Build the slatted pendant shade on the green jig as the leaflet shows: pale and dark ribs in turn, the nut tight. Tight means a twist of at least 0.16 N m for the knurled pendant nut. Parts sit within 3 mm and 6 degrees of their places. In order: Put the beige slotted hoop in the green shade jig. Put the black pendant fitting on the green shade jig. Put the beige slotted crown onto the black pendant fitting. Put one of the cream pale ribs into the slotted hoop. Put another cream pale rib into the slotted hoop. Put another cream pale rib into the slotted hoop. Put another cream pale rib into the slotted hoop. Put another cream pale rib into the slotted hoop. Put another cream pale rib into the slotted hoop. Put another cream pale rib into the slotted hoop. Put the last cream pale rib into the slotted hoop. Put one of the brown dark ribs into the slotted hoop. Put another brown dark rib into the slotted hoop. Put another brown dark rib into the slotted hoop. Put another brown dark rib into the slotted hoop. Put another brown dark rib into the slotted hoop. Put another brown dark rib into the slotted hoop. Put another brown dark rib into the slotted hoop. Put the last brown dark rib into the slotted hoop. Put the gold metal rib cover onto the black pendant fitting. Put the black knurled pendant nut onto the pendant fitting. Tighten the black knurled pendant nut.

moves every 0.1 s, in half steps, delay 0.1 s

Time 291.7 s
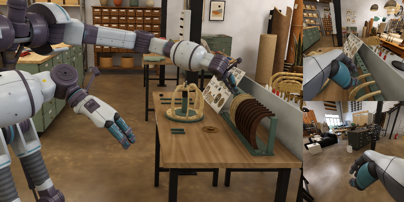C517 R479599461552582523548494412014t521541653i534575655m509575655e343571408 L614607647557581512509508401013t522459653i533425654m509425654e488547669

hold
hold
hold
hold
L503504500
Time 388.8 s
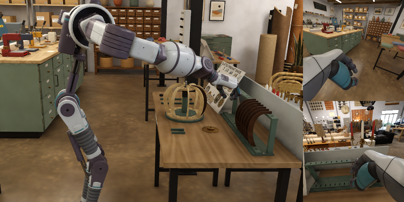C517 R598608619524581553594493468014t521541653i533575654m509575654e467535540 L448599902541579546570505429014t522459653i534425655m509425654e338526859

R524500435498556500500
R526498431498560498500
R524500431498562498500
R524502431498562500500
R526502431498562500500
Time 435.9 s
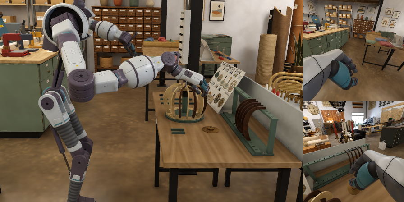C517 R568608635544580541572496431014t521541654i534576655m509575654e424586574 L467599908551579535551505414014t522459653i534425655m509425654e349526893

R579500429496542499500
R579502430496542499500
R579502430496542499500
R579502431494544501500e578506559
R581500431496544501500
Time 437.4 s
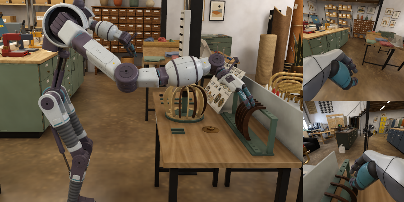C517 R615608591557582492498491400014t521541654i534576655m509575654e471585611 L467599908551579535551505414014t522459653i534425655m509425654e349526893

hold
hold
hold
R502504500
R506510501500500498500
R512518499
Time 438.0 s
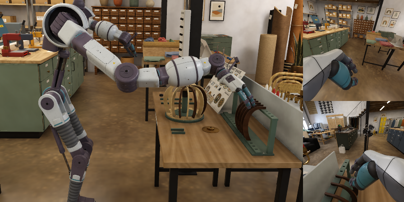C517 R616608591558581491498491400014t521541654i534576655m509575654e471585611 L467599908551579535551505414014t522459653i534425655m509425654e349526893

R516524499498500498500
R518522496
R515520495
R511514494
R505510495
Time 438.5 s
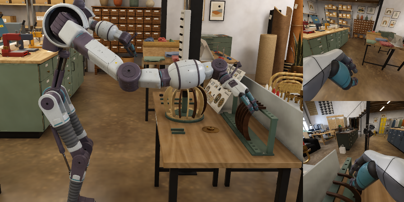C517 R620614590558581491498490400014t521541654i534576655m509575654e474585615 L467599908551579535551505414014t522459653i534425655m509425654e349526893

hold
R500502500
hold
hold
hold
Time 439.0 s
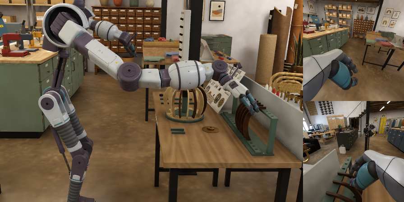C517 R620615589558581491497490401014t521541654i534576655m509575654e474585616 L467599908551579535551505414014t522459653i534425655m509425654e349526893

Rt501507500i498497500m498495500
hold
Rt501508499i498496500m499495499
Ri498495499m499494498
Rt500506498i498494499m499493497
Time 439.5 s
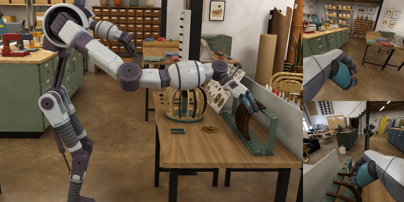C517 R620615589558581491498490401004t522547654i531572655m507571654e474585616 L467599908551579535551505414014t522459653i534425655m509425654e349526893

Rt500506498i499494498m499493496
Rt500508498i499494498m500493496
Rt500510497i499493497m500493496
Rt501512497i499492497
Rt501513496m500494497
hold
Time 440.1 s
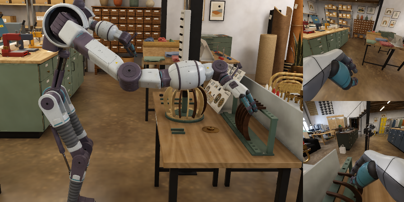C517 R620615590558581491498490401000t521547654i529567654m505568653e474585616 L467599908551579535551505414014t522459653i534425655m509425654e349526893

hold
R500498498
R500494498
R500488498
R500482498
R498480500
R498482500
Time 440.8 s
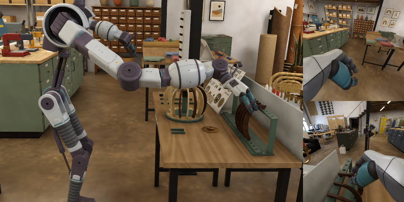C517 R620612589558581491498490401000t521547654i529567654m505568653e474584615 L467599908551579535551505414014t522459653i534425655m509425654e349526893

R500488500m501498500
R502492500m501497500
Rt501512496m501495499
Rt501510497m501494498
Rt500509497m501494497
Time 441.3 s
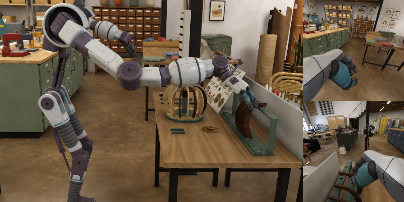C517 R620610589558581491497490401000t521546654i529567654m506567654e474583615 L467599908551579535551505414014t522459653i534425655m509425654e349526893

Rt500508498i500494498m501494497
R496498501
R483492498502500502500
R466486495504498501500
R441476494507496503500e453514445
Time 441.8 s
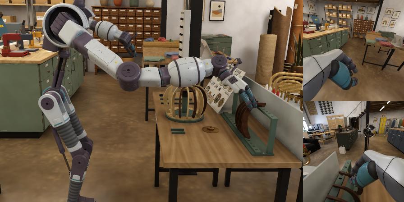C517 R618609589558581491498491400000t521545654i529566654m507565653e473584614 L467599908551579535551505414014t522459653i534425655m509425654e349526893

R420472497509494504500e438516432
R411470507509494504500e433518435
R413478521507492505500e434520443
R414486539503492505500e438520452
R415490551503492503500
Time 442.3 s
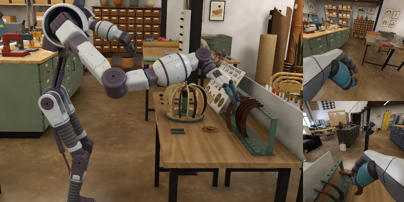C517 R594602593556583499504497400000t521545654i529566654m507565653e455590596 L467599908551579535551505414014t522459653i534425655m509425654e349526893

R417492561502492502500
R416496567500492502500
R415498570500492502500e454514475
R417498569501492504500
R417498569503492503500
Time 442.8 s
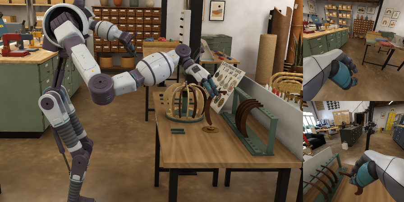C517 R574601609556583503510497401000t521545654i529566654m507565653e443595590 L467599908551579535551505414014t522459653i534425655m509425654e349526893

R417498571502490502500
R417498571500490502500e464510487
R417496571500492502500e471508488
R417498571500492502500e474510493
R417500571500492502500e475514497
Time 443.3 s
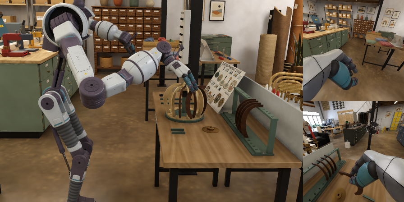C517 R552600628556583508517497402000t521545654i529566654m507565653e433598587 L467599908551579535551505414014t522459653i534425655m509425654e349526893

R417496569500492502500e480514500
R417498569501492504500e484516503
R417500571500492502500e488518509
R421498571500492502500e490518510
R435500557500492502500e498510509
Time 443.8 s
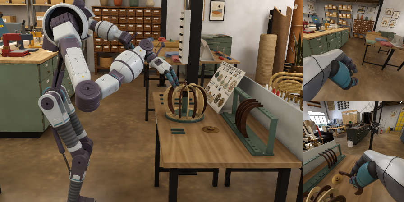C517 R530599646555583511524497403000t521545654i529566654m507565653e427602587 L467599908551579535551505414014t522459653i534425655m509425654e349526893

R453498547500494502500e513476485
R462498541500494502500e536416451
R468498540500494502500e550382440
R469506546500494502500e554390457
R478510550502492502500e553418482
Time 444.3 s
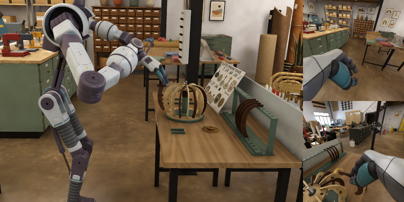C517 R518599659554583514529497404000t521545654i529566654m507565653e433590580 L467599908551579535551506414014t522459653i534425655m509425654e349526893

R496514548503492503500e546458502
R516520544501492504500e534494517
R537518539500490502500e528510525
R552524532500492502500e526514525
R557528528502492502500e524514523
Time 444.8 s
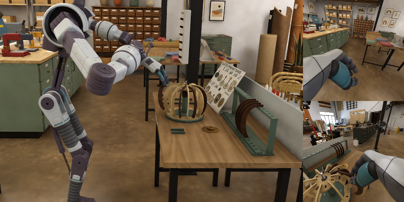C517 R523604671552584518537497407000t521545654i529566654m507565653e445582583 L467599908551579535551506414014t522459653i534425655m509425654e349526893

R552520523502492500500
R536514517
R521506510
R509502504
R502500502
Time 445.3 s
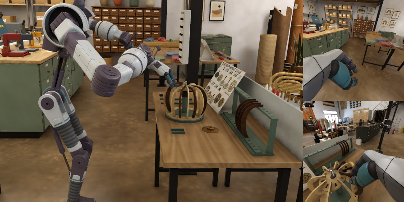C517 R531607675551583521540498408000t521545654i529566654m507565653e449584587 L467599908551579535551505414014t522459653i534425655m509425654e349526893

hold
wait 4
R500502500500498500500
hold
R500504498502496500500
R498504498502494498500
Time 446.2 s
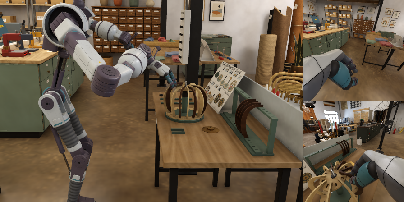C517 R531608675551583521541498409000t521545654i529566654m507565653e448583586 L467599908551579535551505414014t522459653i534425655m509425654e349526893

R497504497502492498500
R498506498503492497500
R498506498503492497500
R498506498503492497500
R500506498504494499500
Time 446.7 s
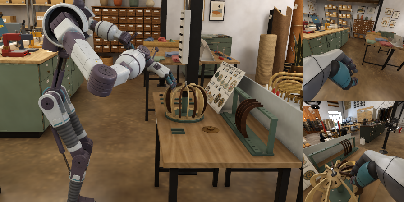C517 R531609675551582526546499411000t521545654i529566654m507565653e444582583 L467599908551579535551505414014t522459653i534425655m509425654e349526893

R500506498502496500500
hold
R500502500
hold
hold
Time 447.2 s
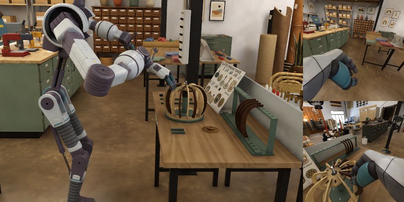C517 R531610675551581529549500413000t521545654i529566654m507565653e442582581 L467599908551579535551505414014t522459653i534425655m509425654e349526893

hold
hold
hold
hold
hold
hold
R498500502
R498502502
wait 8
R500500500500502500500
hold
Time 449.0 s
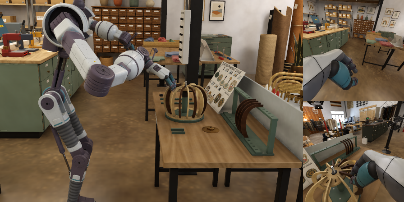C517 R530611675551581529549500413000t521545654i529566654m507565653e442582581 L467599908551579535551505414014t522459653i534425655m509425654e349526893

hold
R500500500500502500500
hold
hold
hold
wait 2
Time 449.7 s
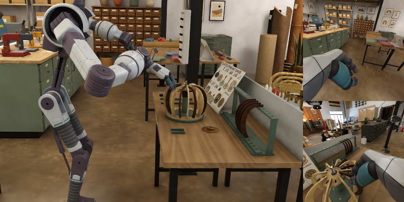C517 R531611675551581528548500412000t521545654i529566654m507565653e442583581 L467599908551579535551505414014t522459653i534425655m509425654e349526893

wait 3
R500502500
R500504500
R498504500
R500504500
R500504500
R500504500
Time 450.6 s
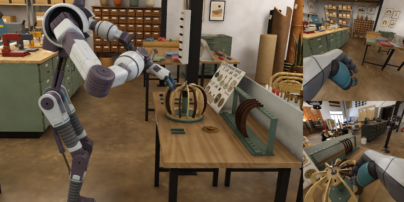C517 R531612675551581528548500412000t521545654i529566654m507565653e442583581 L467599908551579535551505414014t522459653i534425655m509425654e349526893

hold
R500502500
hold
hold
hold
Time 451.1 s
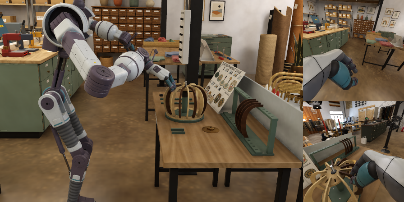C517 R530612675551581528548500412000t521545654i529566654m507565653e442583582 L467599908551579535551505414014t522459653i534425655m509425654e349526893

R500502500e502494498
R500506500
R500506500
R498508500
R500504500
R500504500
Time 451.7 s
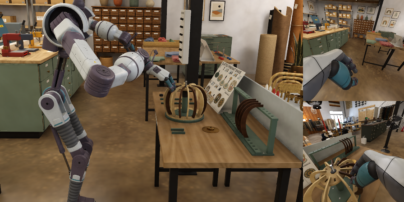C517 R530613675551581528548500412000t521545654i529566654m507565653e442583581 L467599908551579535551505414014t522459653i534425655m509425654e349526893

hold
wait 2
Rt500505499i500497499m499500500
R498500502t499500500i500499500m500499500
Rt500499500i500501500m500501500
hold
